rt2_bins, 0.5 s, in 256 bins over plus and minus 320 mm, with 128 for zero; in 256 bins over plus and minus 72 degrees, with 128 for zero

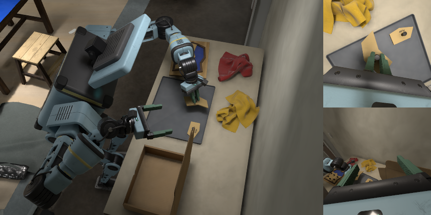R 456 -272 1209, 89 41 -21, 42 -90 4, 110. L 573 68 891, 23 -25 -94, -74 -68 0, 15. Base. Camera 558 -896 2180, -10 57 -82, 99 12 -3

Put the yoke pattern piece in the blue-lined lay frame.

0 128 128 128 128 128 128 0 127 172 155 127 128 186 226 128 128 128
